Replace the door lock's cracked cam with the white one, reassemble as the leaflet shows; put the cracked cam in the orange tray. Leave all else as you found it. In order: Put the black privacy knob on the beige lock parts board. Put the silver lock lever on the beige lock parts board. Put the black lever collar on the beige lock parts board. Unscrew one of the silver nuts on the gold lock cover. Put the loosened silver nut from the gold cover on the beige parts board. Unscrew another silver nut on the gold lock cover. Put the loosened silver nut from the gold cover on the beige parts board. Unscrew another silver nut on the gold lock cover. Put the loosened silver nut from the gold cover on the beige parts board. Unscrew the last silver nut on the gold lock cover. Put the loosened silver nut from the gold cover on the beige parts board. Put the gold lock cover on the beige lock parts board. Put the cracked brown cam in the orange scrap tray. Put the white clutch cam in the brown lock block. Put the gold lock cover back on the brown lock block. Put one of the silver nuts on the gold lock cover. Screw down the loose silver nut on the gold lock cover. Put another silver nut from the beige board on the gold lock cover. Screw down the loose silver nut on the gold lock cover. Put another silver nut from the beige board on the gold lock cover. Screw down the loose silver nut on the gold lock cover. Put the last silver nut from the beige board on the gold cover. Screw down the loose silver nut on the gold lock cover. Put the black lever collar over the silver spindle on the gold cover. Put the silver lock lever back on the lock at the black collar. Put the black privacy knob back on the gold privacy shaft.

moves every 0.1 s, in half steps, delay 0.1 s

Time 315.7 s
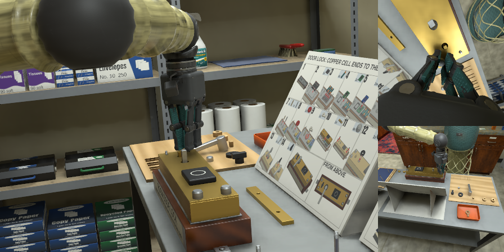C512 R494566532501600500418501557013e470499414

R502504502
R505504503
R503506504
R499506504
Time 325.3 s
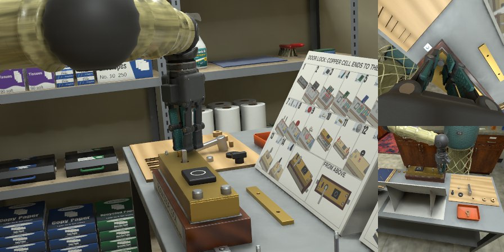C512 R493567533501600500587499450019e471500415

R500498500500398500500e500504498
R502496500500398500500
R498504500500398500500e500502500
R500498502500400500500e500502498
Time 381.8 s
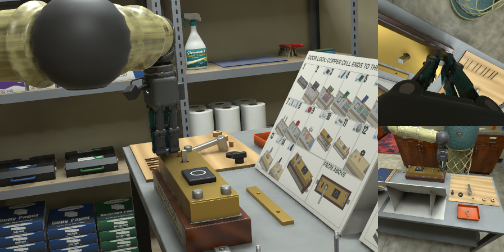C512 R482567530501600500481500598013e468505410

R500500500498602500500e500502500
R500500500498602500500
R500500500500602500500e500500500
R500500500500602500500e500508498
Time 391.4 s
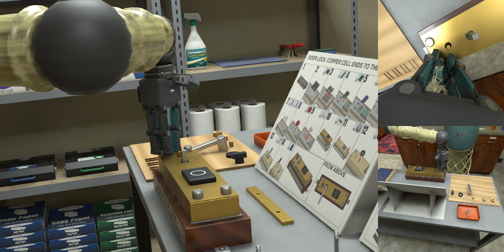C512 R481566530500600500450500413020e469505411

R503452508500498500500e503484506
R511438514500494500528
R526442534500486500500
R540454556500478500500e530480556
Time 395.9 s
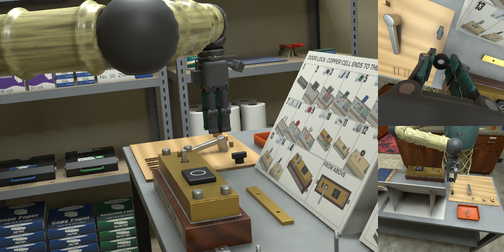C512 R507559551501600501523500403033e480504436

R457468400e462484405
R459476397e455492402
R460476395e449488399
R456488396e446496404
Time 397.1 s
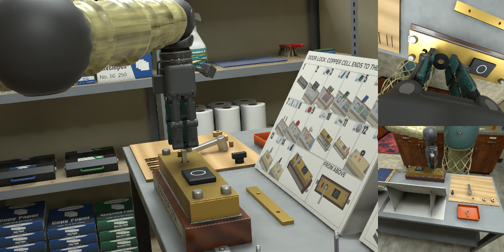C512 R492559513501600500523500403033e459503397

hold
R498502502
R498506502500500498500
R498508500
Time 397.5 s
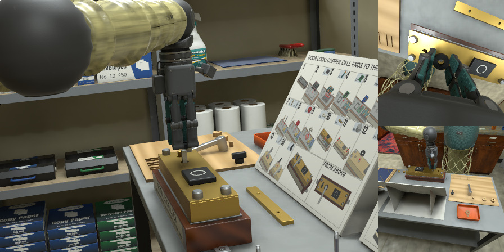C512 R492560513501600500523500403033e459503397

R500510500
R500512500
R500512500
R500510500
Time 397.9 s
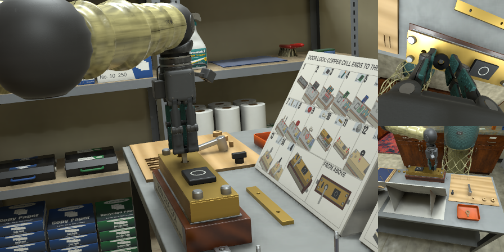C512 R492562513501600500523500403033e459504397

R498510500
R498510500
R500510502
R500510502
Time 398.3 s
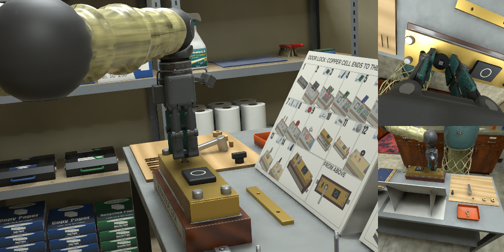C512 R492565513501600500523499403033e459505397

R500512502
R498510500
R498510500e500512500
hold
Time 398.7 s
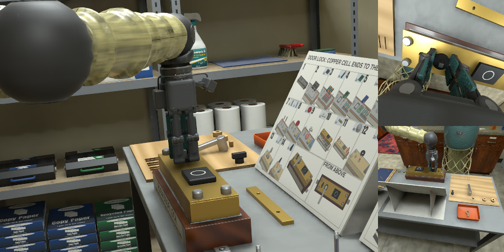C512 R491567513502600500523499403033e459506397

hold
hold
hold
hold
hold
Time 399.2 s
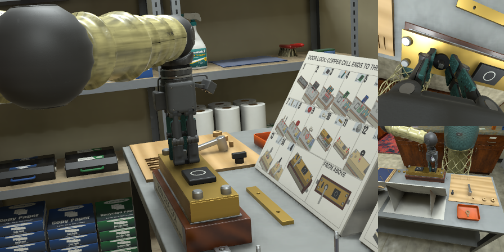C512 R492567513501600500523500403033e459507397

hold
hold
R500500500500500500515
hold
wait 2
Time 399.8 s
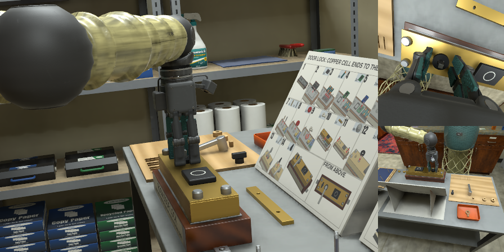C512 R492567513501600500523500403048e459507397

R500494502
R500484502
R501468504
R502450514
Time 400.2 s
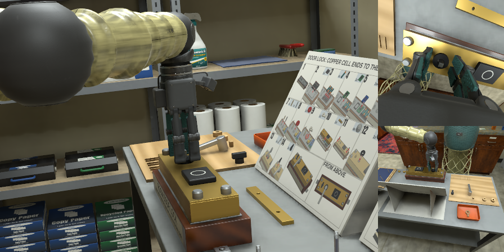C512 R492564513501600500523500403048e459505397

R508442533500500498490e519474527
R514446562501500494500e537478551
R520458586501500494500e548482571
R525472599501500494500e553480585
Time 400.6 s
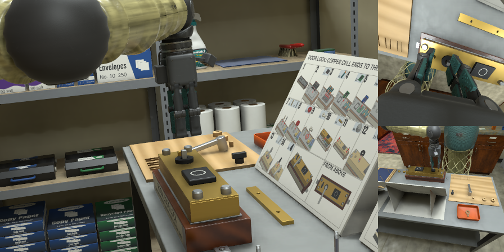C512 R496552528505600501522500403038e467499408

R523490604501500492500e552494593
R526494605503500491500e546496592
R528500605503500491500e541492590
R526510605503500491500e538502595
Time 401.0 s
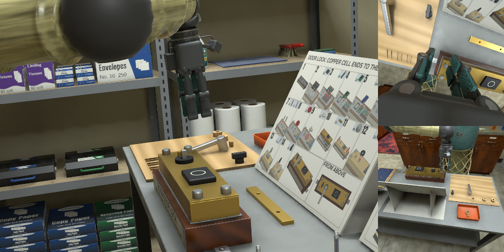C512 R501551550510599501522499403038e477498428

R528510605504500489500e534504594
R525522603503500491500e530510594
R525524603503500491500e526508595
R525532603502500489500e522514594
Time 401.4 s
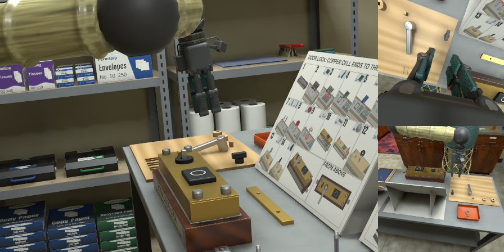C512 R507555570515599502522499403038e484499449

R525536599504500489500e515516589
R522548596505500491500e512524587
R522552586503500491500e507528580
R520556570503500491500e505528566
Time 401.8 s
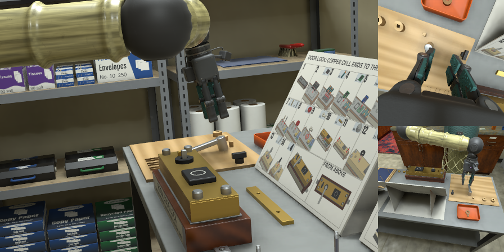C512 R512566592522598504522499402038e487503469

R510564549e501536544
R508544525e500524522
R501530508
hold
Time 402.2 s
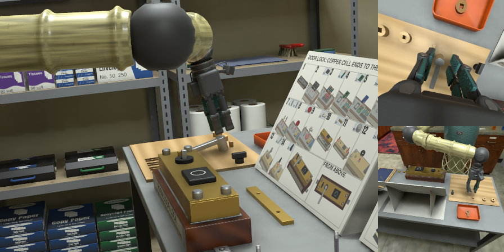C512 R513574598523597505522499402038e487509476

hold
R502500498
hold
R500500500
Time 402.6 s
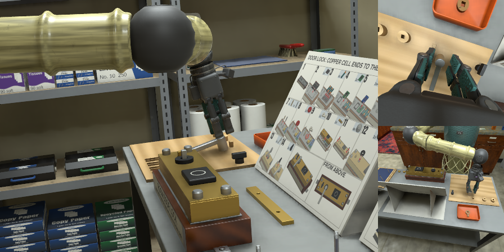C512 R514574597523597505522500402038e487509475

hold
R500506500
R498516500500498498500
R498528500
R498536500e498522500
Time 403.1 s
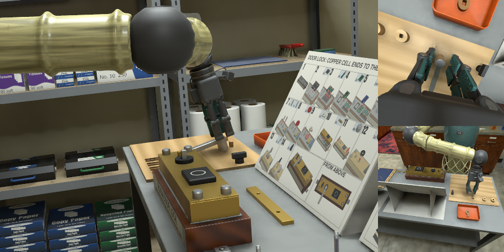C512 R514578597524597505523499403038e487510475

R498534500e498524498
R500528500
R500516500
hold
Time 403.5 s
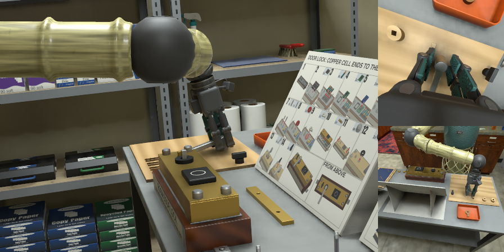C512 R514584597524597505523499403038e487513476

hold
R500500498500500500462
hold
hold
hold
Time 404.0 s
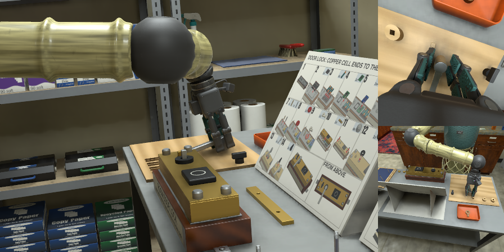C512 R514584597524597505523499403038e487513475

hold
hold
hold
hold
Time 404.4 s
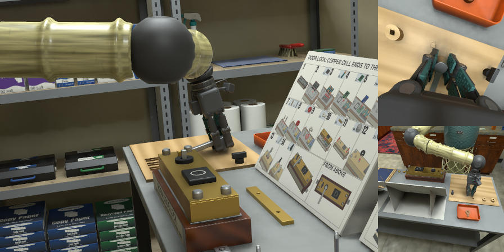C512 R514584597524597505523499403024e487514475

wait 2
R498486498
R497470492
R494450475500500502500e501478471
R488436453499500506500e500472451
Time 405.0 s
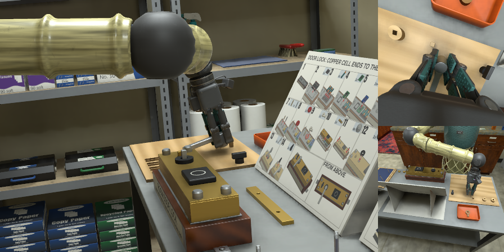C512 R512576593523597505523500403024e487510472

R482432430499500506500e497468432
R478434416497500509500
R474446407497500509500e489472411
R475452401497500509500
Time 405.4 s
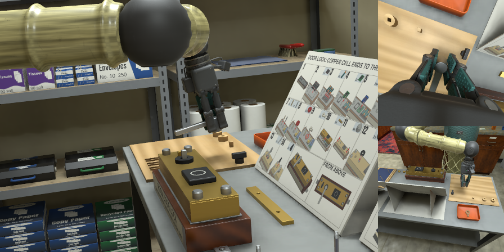C512 R508565578519598504523500403024e485503455

R475458397498500511500e480484404
R475462397496502511500
R472470395496502511500e470488406
R472474395498500511500e466494402
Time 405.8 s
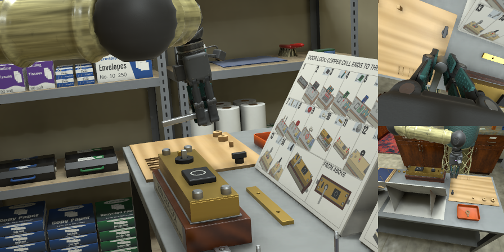C512 R503557556513599503522500402024e480500434

R474474393498500511500e460494403
R474478391497500509500e456490404
R470490391496500511500e452500405
R472490393496500511500e448496409
